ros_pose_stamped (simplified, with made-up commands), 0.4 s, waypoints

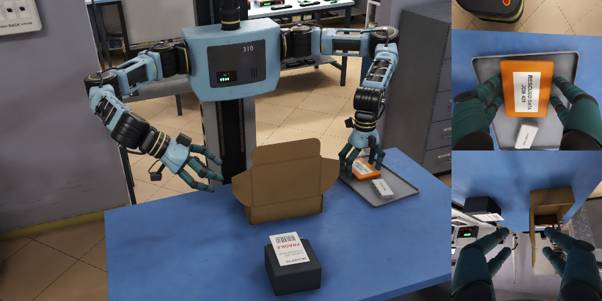R 601 -188 909, 14 78 -61, -98 18 0, 53, tips 19 -35 131, 19 35 131, -19 35 131, -19 -35 131. L 464 282 750, -1 0 -100, -9 100 0, 83, tips 19 51 132, 19 -49 132, -19 -49 132, -19 49 132. Base. Camera 1437 -310 1461, -85 16 -50, 22 97 -7
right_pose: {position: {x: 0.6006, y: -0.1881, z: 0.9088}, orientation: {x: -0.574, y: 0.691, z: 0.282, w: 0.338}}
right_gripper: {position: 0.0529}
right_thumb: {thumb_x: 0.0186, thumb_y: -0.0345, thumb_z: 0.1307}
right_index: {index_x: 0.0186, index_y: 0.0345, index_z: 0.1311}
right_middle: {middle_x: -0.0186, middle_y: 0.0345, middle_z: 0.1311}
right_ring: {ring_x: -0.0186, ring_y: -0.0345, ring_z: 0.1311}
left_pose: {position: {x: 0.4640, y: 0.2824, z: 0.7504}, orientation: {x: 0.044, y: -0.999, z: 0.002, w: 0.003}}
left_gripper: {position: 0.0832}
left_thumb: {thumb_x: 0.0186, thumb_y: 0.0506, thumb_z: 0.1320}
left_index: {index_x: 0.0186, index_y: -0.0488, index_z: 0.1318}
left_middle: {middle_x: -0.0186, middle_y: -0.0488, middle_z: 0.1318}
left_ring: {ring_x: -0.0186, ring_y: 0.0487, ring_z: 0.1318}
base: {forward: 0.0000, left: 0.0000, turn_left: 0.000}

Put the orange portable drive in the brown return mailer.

right_pose: {position: {x: 0.6006, y: -0.1882, z: 0.9088}, orientation: {x: -0.574, y: 0.691, z: 0.282, w: 0.338}}
right_gripper: {position: 0.0534}
right_thumb: {thumb_x: 0.0186, thumb_y: -0.0348, thumb_z: 0.1307}
right_index: {index_x: 0.0186, index_y: 0.0349, index_z: 0.1311}
right_middle: {middle_x: -0.0186, middle_y: 0.0349, middle_z: 0.1311}
right_ring: {ring_x: -0.0186, ring_y: -0.0349, ring_z: 0.1311}
left_pose: {position: {x: 0.4643, y: 0.2825, z: 0.7499}, orientation: {x: 0.044, y: -0.999, z: 0.002, w: 0.002}}
left_gripper: {position: 0.0866}
left_thumb: {thumb_x: 0.0186, thumb_y: 0.0514, thumb_z: 0.1311}
left_index: {index_x: 0.0186, index_y: -0.0514, index_z: 0.1309}
left_middle: {middle_x: -0.0186, middle_y: -0.0515, middle_z: 0.1309}
left_ring: {ring_x: -0.0186, ring_y: 0.0519, ring_z: 0.1310}
